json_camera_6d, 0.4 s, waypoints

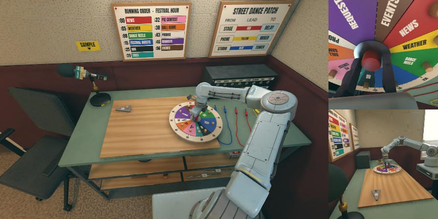R 212 35 876, -1 71 70, 65 -53 55, 39. Camera 702, 0 -71 -71
{"arm": {"position": [0.212, 0.035, 0.876], "rotation": [-0.762, -0.458, 0.457, 0.647, -0.530, 0.548], "gripper": 0.039}}

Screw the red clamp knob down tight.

{"arm": {"position": [0.195, 0.032, 0.879], "rotation": [-0.973, 0.160, -0.170, -0.233, -0.682, 0.693], "gripper": 0.039}}
